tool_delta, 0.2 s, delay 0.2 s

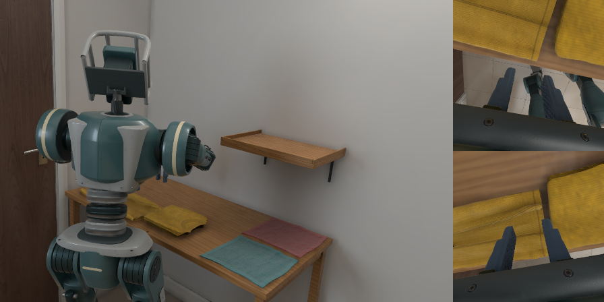R -261 590 1711, -1 100 -1, 79 0 -62, 37. L -363 594 1586, -1 100 0, 79 1 -62, 36. Base. Camera 754, 2 24 97, 100 -8 0

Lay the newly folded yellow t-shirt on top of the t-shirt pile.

R501500543 L500500542 B500500500
